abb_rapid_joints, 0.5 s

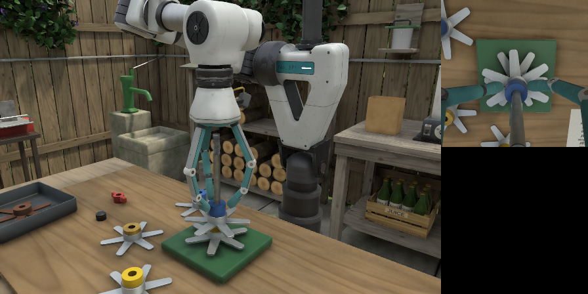R joints 115 9 -99 104 109 -81 27, 501 121 110, 0 0 -100, 42 91 0, 37, tips 0 -24 199, 23 13 199, -21 13 199. Torso joints 293. Base. Camera 873 512 376, -67 -68 -29, -71 70 -1
MoveAbsJ [115.4,9.1,-98.8,103.6,108.5,-80.6,26.5], vmax, fine, tool0;
g_MoveTo 37.3;
Set_thumb [0.0,-24.0,199.4];
Set_index [23.2,13.4,199.5];
Set_middle [-20.7,12.8,199.5];
Set_torso [292.7];
Set_base [0.0,0.0,0.0];

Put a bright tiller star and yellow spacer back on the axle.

MoveAbsJ [123.3,8.4,-91.1,95.5,118.1,-90.7,22.1], vmax, fine, tool0;
g_MoveTo 49.7;
Set_thumb [0.0,-31.0,199.5];
Set_index [26.8,15.4,199.5];
Set_middle [-26.9,16.1,199.5];
Set_torso [291.8];
Set_base [0.1,0.0,0.0];
